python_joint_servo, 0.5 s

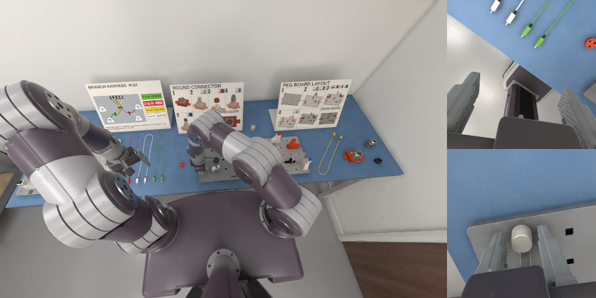R joints -42 59 26 79 0 16 -47, 363 84 28, 0 0 -100, 100 0 0, 38. L joints 32 6 39 112 0 23 -6, 306 345 226, 0 0 -100, 45 -89 0, 94. Torso joints 880. Base. Camera 8 -4 876, 49 -5 -87, -9 -100 0
right.servo_j([-0.733, 1.027, 0.459, 1.374, -0.007, 0.279, -0.827])
right.gripper.move(0.038)
left.servo_j([0.564, 0.102, 0.684, 1.960, -0.001, 0.394, -0.099])
left.gripper.move(0.094)
torso.move(0.880)
base.move(0.000, 0.000, 0.000)

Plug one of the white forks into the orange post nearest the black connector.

right.servo_j([-0.733, 1.059, 0.459, 1.350, -0.008, 0.272, -0.826])
right.gripper.move(0.000)
